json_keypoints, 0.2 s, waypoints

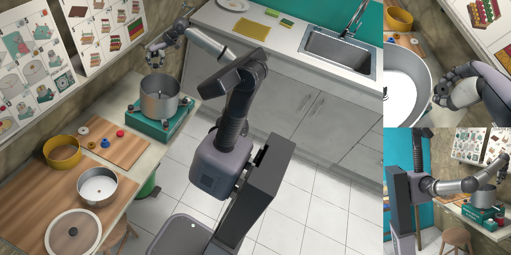R 504 -287 265, -14 16 -98, 89 45 -6, 20, tips 12 21 105, 20 53 106, 5 55 105, -8 35 50. Base. Camera -43 587 1020, 23 -64 -74, -86 -49 16
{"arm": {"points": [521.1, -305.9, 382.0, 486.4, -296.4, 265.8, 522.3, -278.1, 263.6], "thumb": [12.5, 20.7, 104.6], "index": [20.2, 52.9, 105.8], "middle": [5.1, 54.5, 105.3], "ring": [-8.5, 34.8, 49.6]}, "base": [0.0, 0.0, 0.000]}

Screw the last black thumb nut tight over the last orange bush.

{"arm": {"points": [520.5, -303.5, 383.1, 492.7, -290.9, 266.3, 515.0, -279.5, 264.9], "thumb": [13.5, 26.9, 103.5], "index": [19.4, 48.5, 104.6], "middle": [5.0, 52.5, 105.1], "ring": [-8.5, 35.3, 49.1]}, "base": [4.3, -27.0, 0.015]}
